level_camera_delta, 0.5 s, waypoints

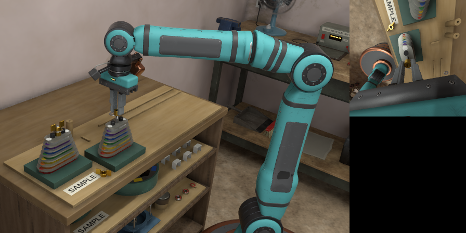R -116 592 1135, 0 100 0, -83 0 56, 18. Camera 772, 5 47 88, 99 -10 0

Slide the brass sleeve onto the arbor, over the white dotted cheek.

R500515500500500500483
